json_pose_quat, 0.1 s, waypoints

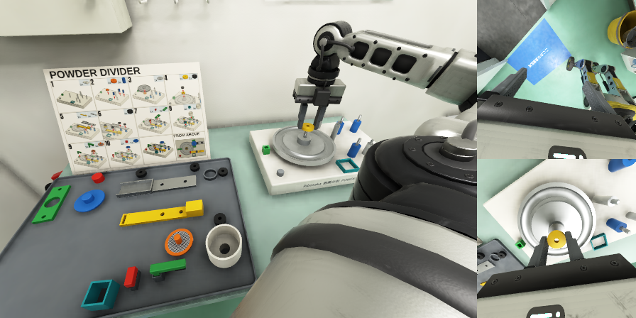R 268 -540 138, 0 0 -100, -77 -64 0, 34. L 215 440 197, 0 0 -100, 0 -100 0, 110. Base. Head -47 42. Camera 97 -61 423, 51 -55 -67, -73 -68 0
{"right": {"position": [0.268, -0.540, 0.138], "rotation": [0.000, 0.904, -0.427, 0.000], "gripper": 0.034}, "left": {"position": [0.215, 0.440, 0.197], "rotation": [0.001, -1.000, 0.000, 0.000], "gripper": 0.110}, "base": [0.000, 0.000, 0.000], "head": [-0.823, 0.732]}

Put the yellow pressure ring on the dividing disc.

{"right": {"position": [0.268, -0.540, 0.128], "gripper": 0.022}, "left": {"position": [0.214, 0.441, 0.198], "rotation": [-0.001, -1.000, 0.001, 0.001]}, "head": [-0.820, 0.731]}
